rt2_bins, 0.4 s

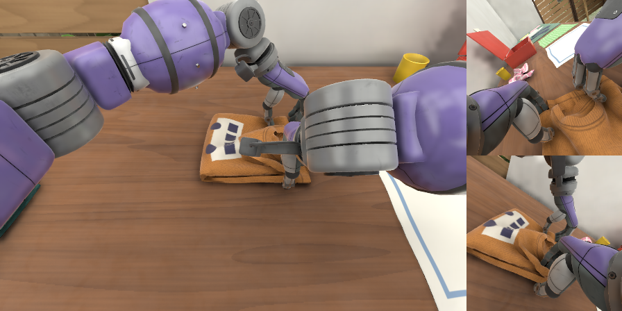R 454 -100 27, 0 0 -100, 99 -17 0, 38, tips 15 21 124, 21 73 126, 4 73 125, -13 74 122. L 594 -113 26, 0 0 -100, -9 100 0, 38, tips 15 -20 124, 21 -73 125, 4 -73 125, -12 -74 121. Base. Head 0 49. Camera 210 0 349, 66 0 -75, 0 -100 0

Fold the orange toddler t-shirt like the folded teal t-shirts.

0 128 128 128 128 128 128 185 128 133 128 128 123 128 128 124 128 128 124 128 128 128 128 128 128 128 179 128 124 128 128 132 128 128 132 129 128 131 128 128 128 128 128 128
